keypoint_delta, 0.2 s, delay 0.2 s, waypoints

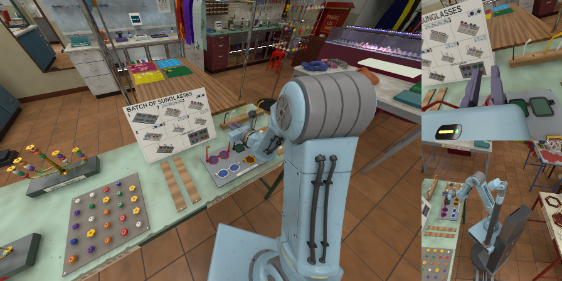R 113 427 517, -48 13 86, 87 0 49, 19. Base. Head 15 46. Camera 613, 0 72 70, 100 0 0

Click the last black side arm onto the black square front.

R493465571515573483506574478 B500500500 E499500
